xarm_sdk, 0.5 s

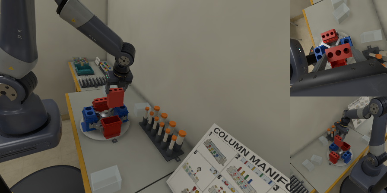R 428 -3 1020, 2 41 -91, 100 -5 1, 76. Base. Camera 195 -583 1363, 50 70 -50, 85 -50 15
arm.set_servo_cartesian([428.4, -2.7, 1019.6, 179.6, -24.4, 87.5])
arm.set_gripper_position(584)
base.move(0.0, 0.0, 0.0)

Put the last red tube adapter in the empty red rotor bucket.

arm.set_servo_cartesian([388.1, -70.5, 1005.0, 180.2, -24.4, 90.0])
arm.set_gripper_position(540)
base.move(0.0, 0.1, 0.0)
